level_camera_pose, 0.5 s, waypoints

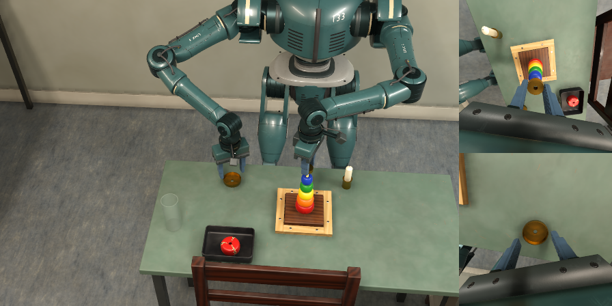R -41 1413 1289, 0 100 0, -94 0 -34, 62. L 185 1247 1149, 1 100 -1, -48 0 -88, 31. Base. Camera 1464, -2 72 70, 100 3 0
R490853572500600500406500466062 L546812537501600499452500412031 B500500500

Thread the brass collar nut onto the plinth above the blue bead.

L546813537501600499499499400021
